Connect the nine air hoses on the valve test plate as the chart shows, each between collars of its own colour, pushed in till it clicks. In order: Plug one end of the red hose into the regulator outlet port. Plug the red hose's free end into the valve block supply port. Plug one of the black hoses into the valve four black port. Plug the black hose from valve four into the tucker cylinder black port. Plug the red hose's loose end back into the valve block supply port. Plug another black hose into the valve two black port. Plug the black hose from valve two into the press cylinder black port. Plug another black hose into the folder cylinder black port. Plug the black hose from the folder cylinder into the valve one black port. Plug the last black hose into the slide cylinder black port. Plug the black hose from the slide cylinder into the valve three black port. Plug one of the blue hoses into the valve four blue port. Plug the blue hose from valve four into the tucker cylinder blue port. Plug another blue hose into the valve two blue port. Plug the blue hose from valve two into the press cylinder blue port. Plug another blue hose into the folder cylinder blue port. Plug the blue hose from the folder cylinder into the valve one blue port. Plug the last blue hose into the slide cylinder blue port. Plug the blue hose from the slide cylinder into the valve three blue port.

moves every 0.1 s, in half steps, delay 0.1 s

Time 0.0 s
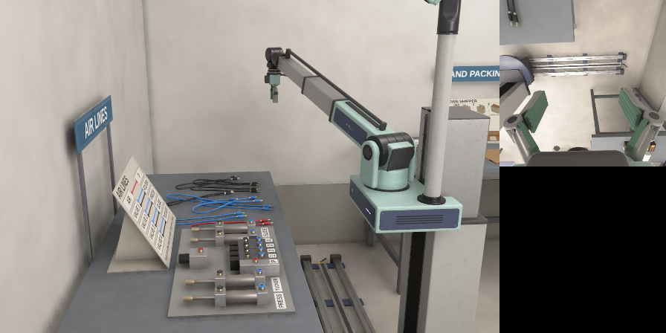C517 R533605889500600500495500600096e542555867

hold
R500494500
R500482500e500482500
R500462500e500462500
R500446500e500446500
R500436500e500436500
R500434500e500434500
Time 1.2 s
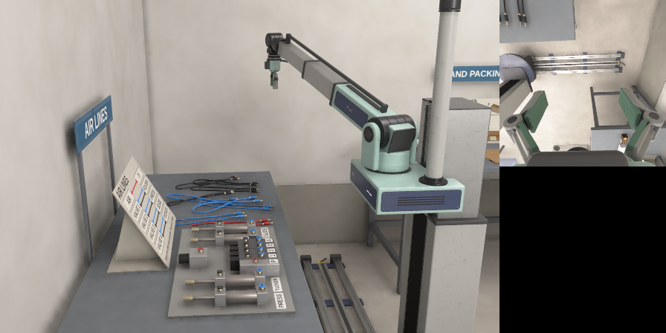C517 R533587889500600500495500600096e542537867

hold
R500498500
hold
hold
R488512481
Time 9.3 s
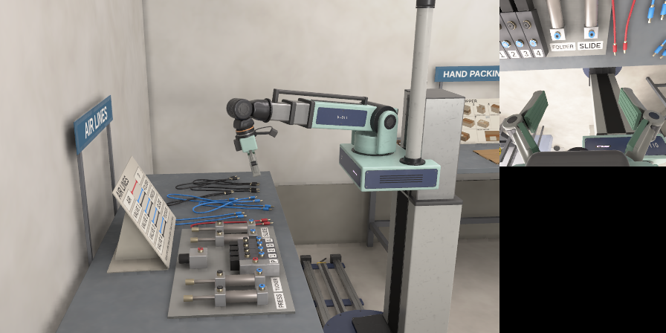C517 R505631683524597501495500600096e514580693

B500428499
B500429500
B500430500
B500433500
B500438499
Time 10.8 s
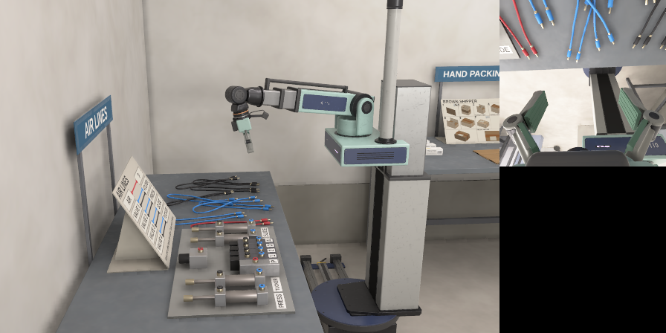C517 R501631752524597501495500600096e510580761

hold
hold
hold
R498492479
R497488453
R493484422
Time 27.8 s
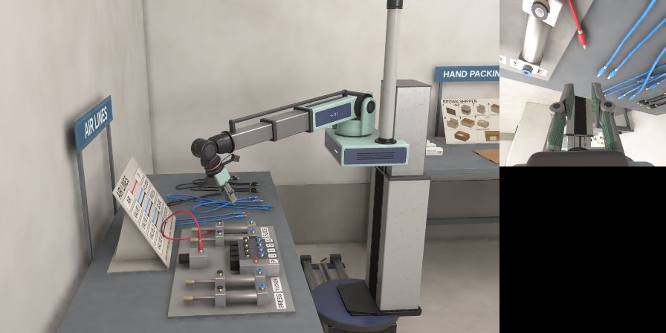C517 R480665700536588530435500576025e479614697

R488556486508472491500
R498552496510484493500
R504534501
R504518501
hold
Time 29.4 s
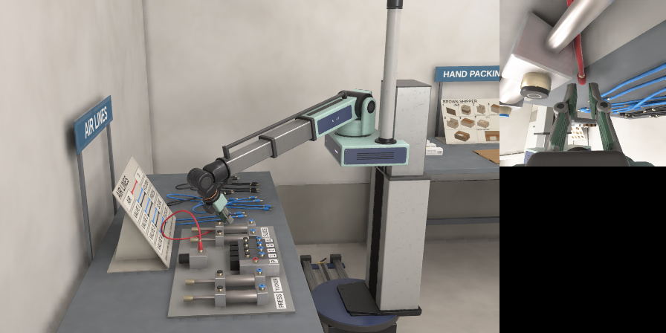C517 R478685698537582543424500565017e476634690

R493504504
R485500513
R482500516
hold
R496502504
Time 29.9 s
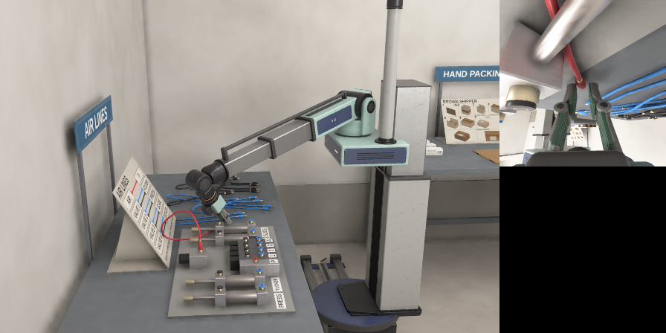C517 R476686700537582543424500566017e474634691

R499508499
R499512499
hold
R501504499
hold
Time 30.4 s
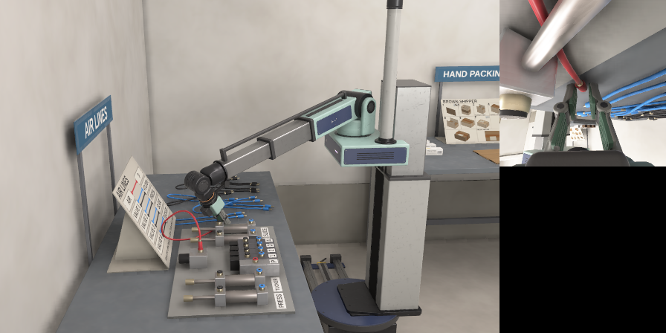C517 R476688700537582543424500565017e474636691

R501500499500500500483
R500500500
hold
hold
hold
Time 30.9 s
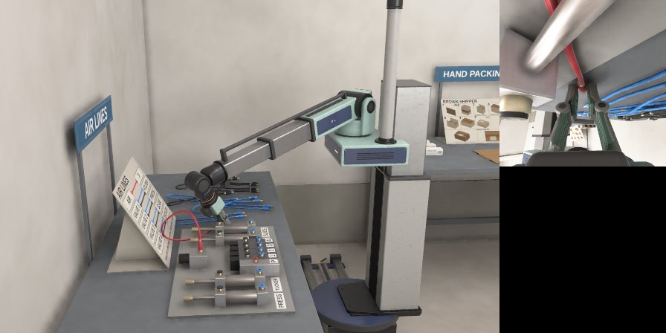C517 R476688700537582543424500565012e474636691

hold
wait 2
R500472500497502503500
R501444496493502507500
R507408487488504513500
R512392476479506519500
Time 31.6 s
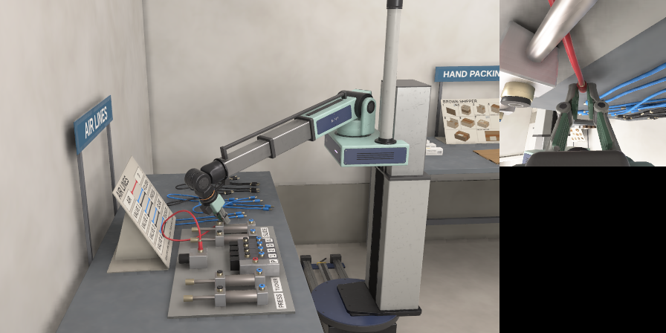C517 R476682699536584541425500566012e475627692

R519394457474510525500
R527406443471514528500
R533424427470518529500
R537434417471522531500
R540446408473524532500
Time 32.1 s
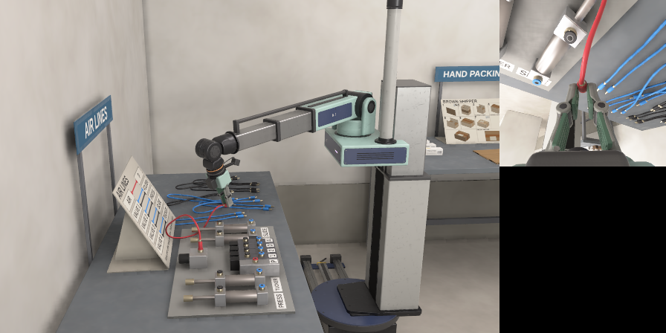C517 R482661687520596519433499574012e489605693

R542454400473524532500
R544468395474524533500
R544476395474524533500
R545486394477524533500
R545490394478524535500
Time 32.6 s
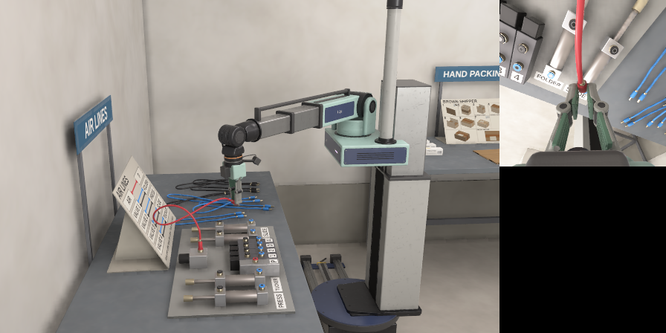C517 R490654667499600500446500584012e509596685

R546494393480524536500
R546496393481526537500
R546496393483526539500
R545498391484526537500
R545500391486524539500
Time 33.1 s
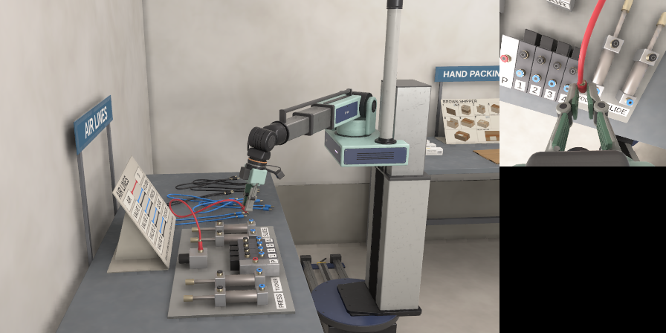C517 R500652644472595490463499593012e531598670

R545502391487524537500
R542508391488524539500
R539516391490524540500
R534530394491524541500
R525542397493524540500
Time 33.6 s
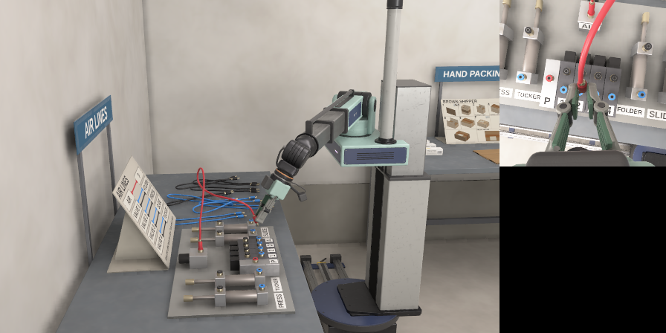C517 R509654621444582489481500598012e552607648

R509558412495522534500
R491568428497518527500
R477564454499512518500
R471552475
R477530492
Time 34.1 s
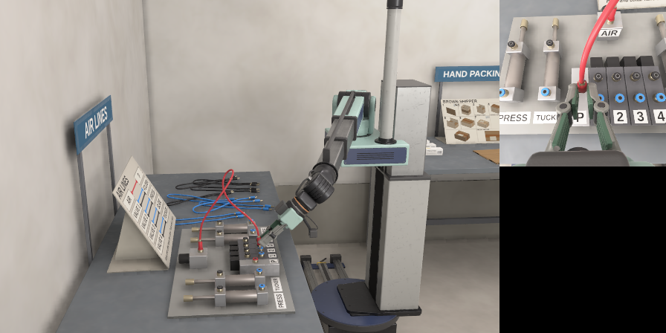C517 R509667605427568496494500600012e558625630

R487514499
hold
hold
hold
R500506500500500503500
R500510500499500504500
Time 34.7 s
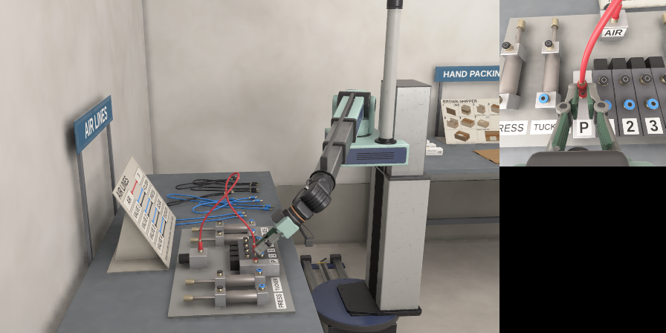C517 R507669604426568496495500600012e556627630

R500516500
R500514500500500503500
R500514500
R501512499
R500512500
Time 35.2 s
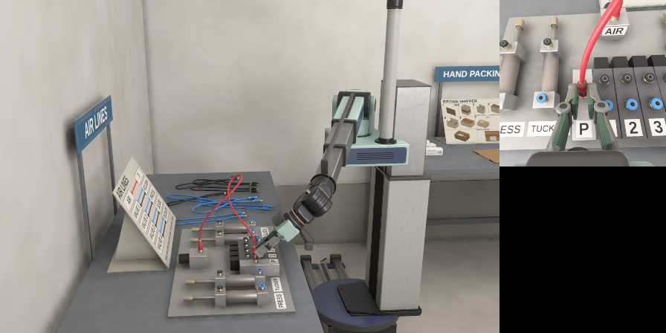C517 R507672604425566496495500600012e557630630

hold
hold
hold
R499512501
R500520500
R500526500
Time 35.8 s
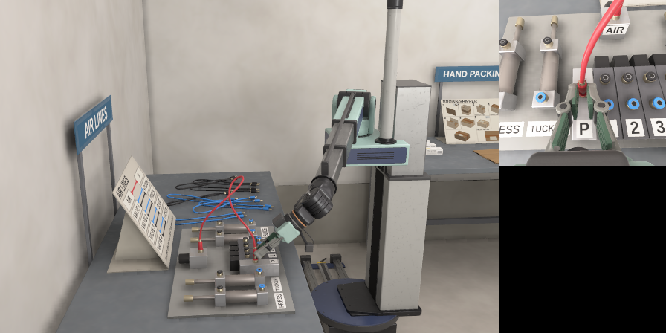C517 R507673604425566496495500600012e557632630

R500526500
R499528501
R497528500
hold
R497520500
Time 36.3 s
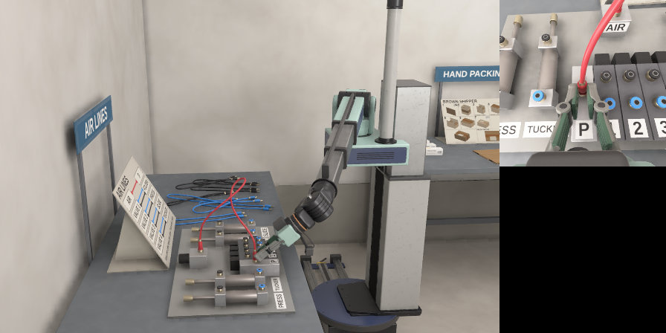C517 R507675604423564496494500600012e558634630

R499508499
R497498500
R497494500
hold
hold
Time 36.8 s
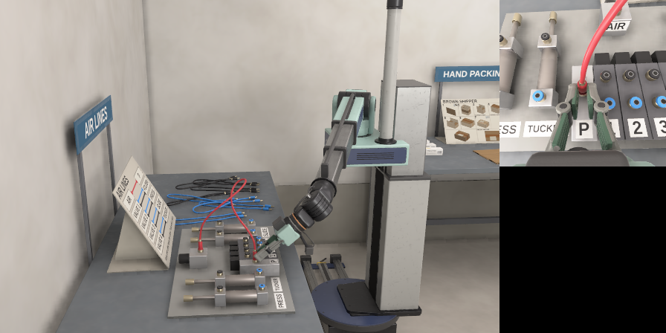C517 R507675604425566496495500600012e557632630

hold
hold
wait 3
R500498500
R500502500499500501515
R500502500499500501513
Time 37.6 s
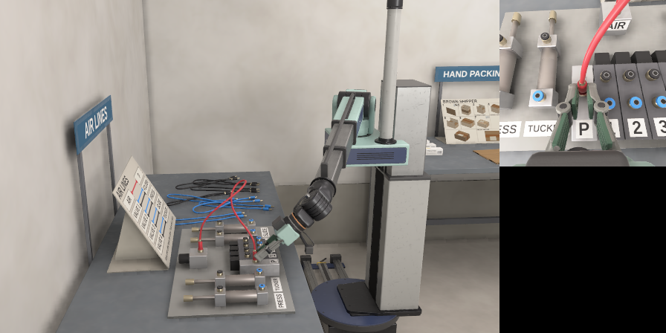C517 R507675604425566496495500600012e557632630

hold
R500500500
R501496501
R519480507501500499500
R536462517501500496500
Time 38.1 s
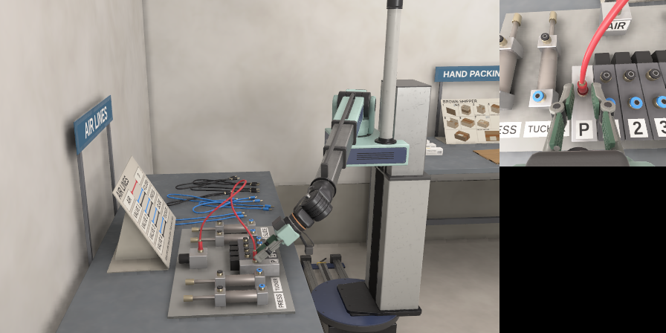C517 R507674605425566496495500600025e558632630

R547446547501502490500
R543438579501502484500
R530442608501504479500
R518452624501504476500
R504464630501506473500
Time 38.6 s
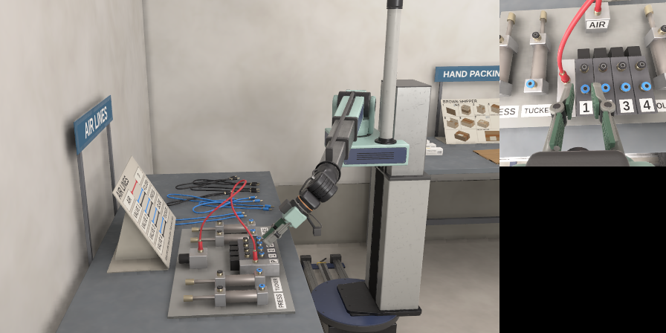C517 R515663618432573497496500600025e561617646

R497476635502506472500
R493482636501506470500
R489488638501506470500
R486494638499506472500
R484498636499506472500
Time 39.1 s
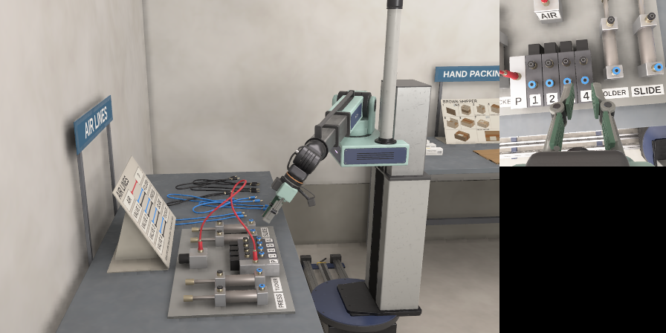C517 R514659647449586500500500600025e552607673

R483502635499506472500
R481504636501506470500
R481506636501506470500
R480508635499506472500
R480510635499506472500
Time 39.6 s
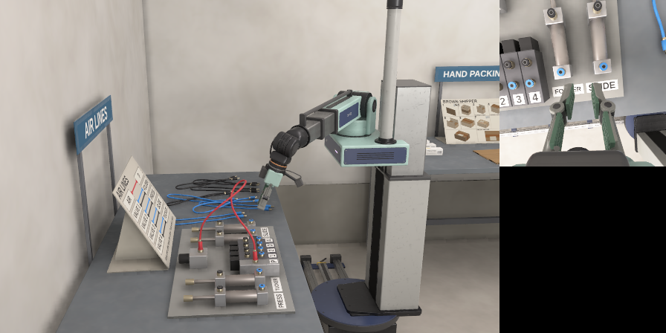C517 R510659677468595501505500600025e541604699

R480510635499506472500
R479512636499506472500
R480512635498506470500
R480514635498506470500
R478514634496506472500
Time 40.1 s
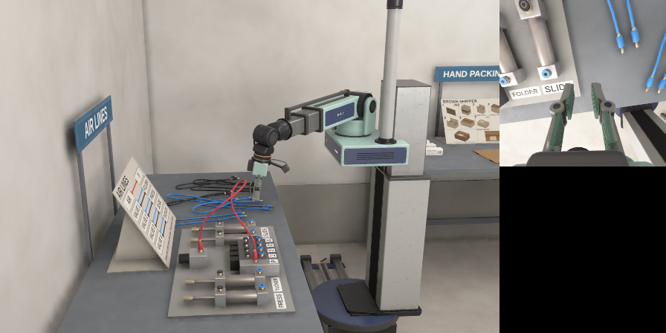C517 R505662708491600501509500600025e528604725

R478516634498506473500
R480516635498506473500
R480516635499506472500
R480516635498506470500
R478516634496504472500
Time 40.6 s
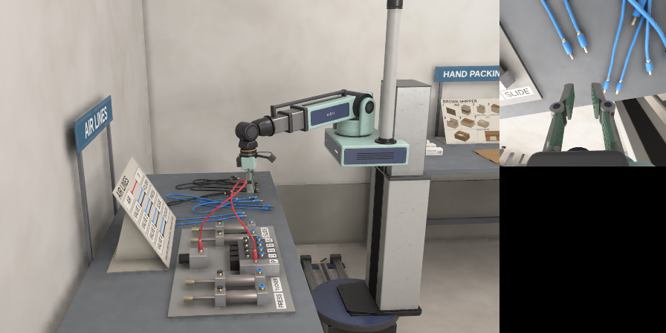C517 R500665734510600498513500599025e515607751

R478516634496504472500
R480518635496506472500
R480518635498506470500
R481520634495506470500
R481522634495504470500
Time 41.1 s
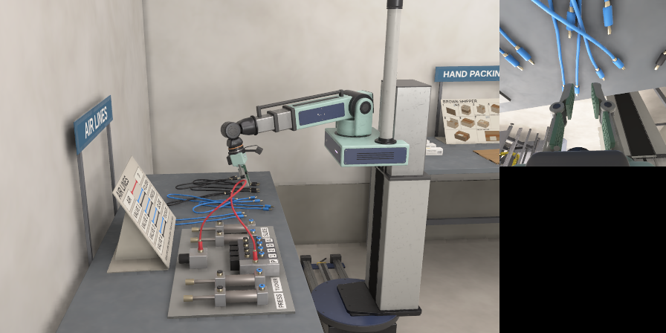C517 R495669766533594494518501598025e501612776

R484524633495506470500
R484524631496504469500
R488528623496504469500
R492532611496504472500
R501536581496504475500
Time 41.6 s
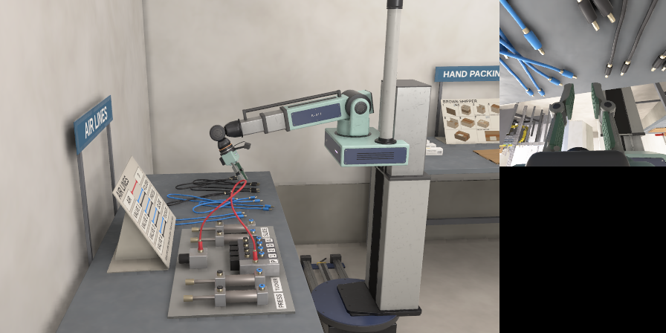C517 R492674791551585488521501598025e487622802

R507536551497502480500
R508526524498500487500
hold
hold
hold
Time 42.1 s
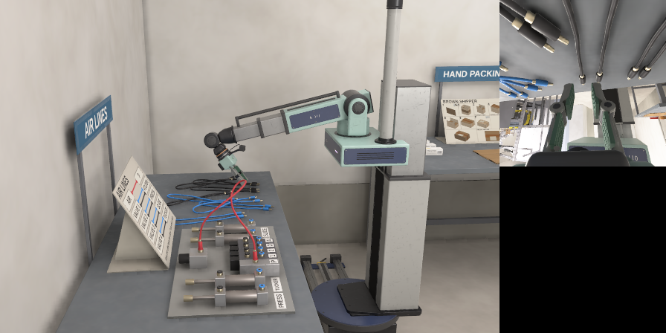C517 R493680800560579486522501597025e484629808

R521508495500498497495
R541514489500496494500
R559520484500494494500
R559520484500494494500
R541518489
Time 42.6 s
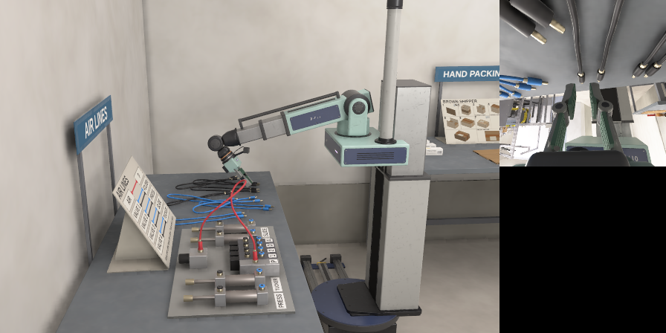C517 R503683798563577488519500598020e490632806

R521516495
R506520500
R500524500
R500522500
R500516500
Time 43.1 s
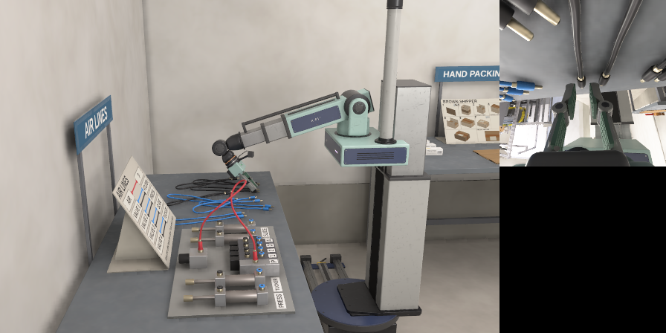C517 R504687797563576488519500598020e492636805

R500510500
hold
hold
R500500500500500500480
hold
hold
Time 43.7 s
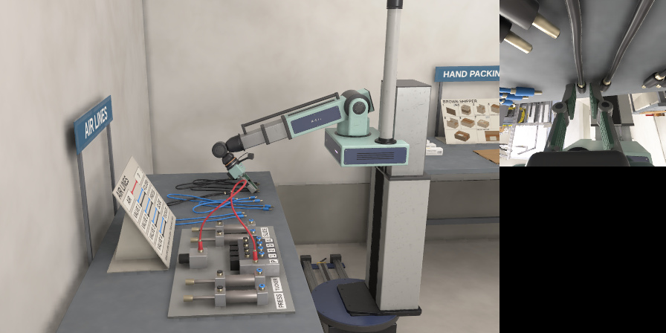C517 R504688797563576488519500598020e492637805

hold
hold
hold
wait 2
R499474501502500507500
R499444501503500514500
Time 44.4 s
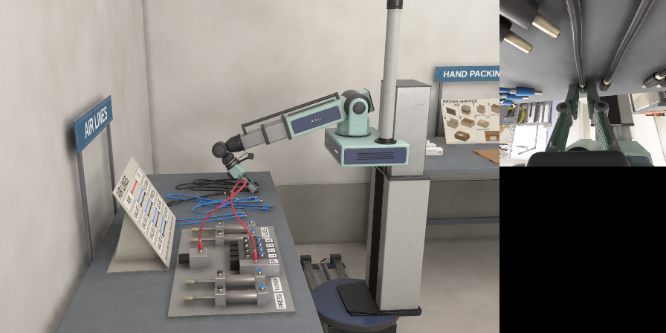C517 R504687797563577488519500598011e492636805

R497408503505498524500
R496384504505496530500
R493372507505496532500
R493368507505494532500
R492368509505494532500
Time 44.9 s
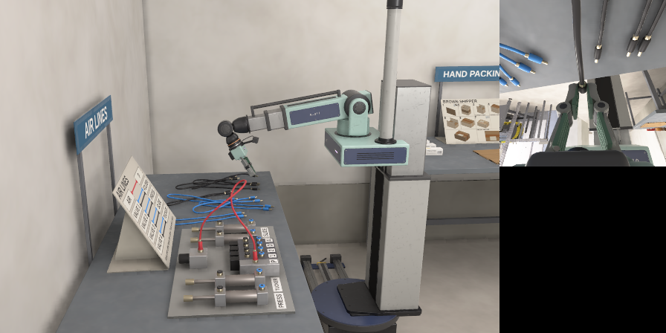C517 R503661799544590493516500599011e502610804

R489368509505492532500
R488368510505492532500
R488366510504492531500
R488366510504492531500
R488366510504492531500
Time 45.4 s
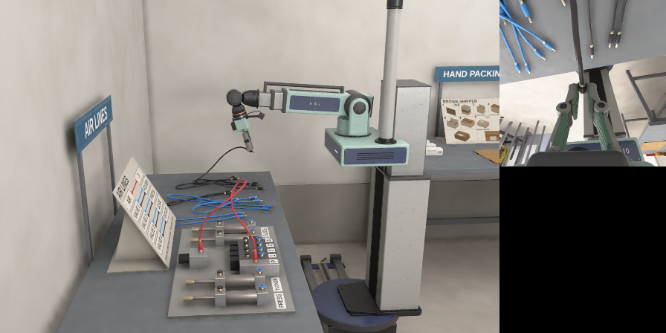C517 R500635801524597497511500599011e512583804

R488366510504492534500
R488366510504490534500
R488366510504490534500
R486366512502490532500
R488366510502492532500
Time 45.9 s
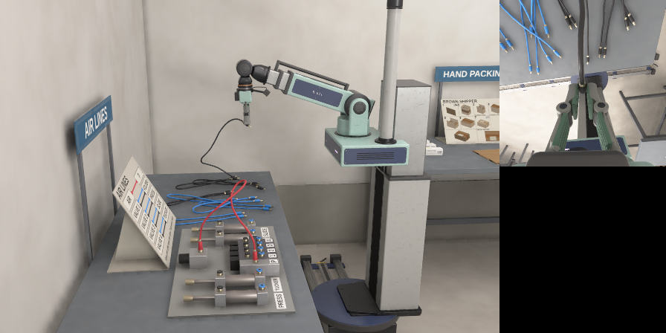C517 R498606803499600500505500600011e521559804

R488366510501492531500
R489366509501492531500
R489364506501492531500
R491364497500492533500
R498370482500492533500
